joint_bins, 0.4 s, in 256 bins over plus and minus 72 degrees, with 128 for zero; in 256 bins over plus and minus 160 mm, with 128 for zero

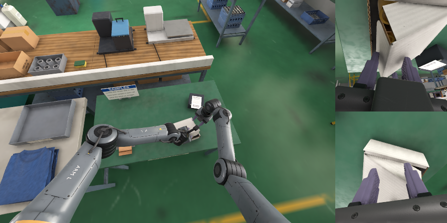R joints 29 -3 17 55 -42 -88 -106, 561 -208 927, -6 22 -97, -71 -70 -11, 47. L joints 61 2 -109 71 -27 -30 -111, 477 -140 930, 37 -39 -84, 91 33 25, 44. Torso joints 632. Base. Head 0 63. Camera 223 0 1745, 45 0 -89, 0 -100 0

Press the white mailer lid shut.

128 130 125 126 129 131 128 128 126 123 116 127 142 111 122 112 128 128 128 128 128 128
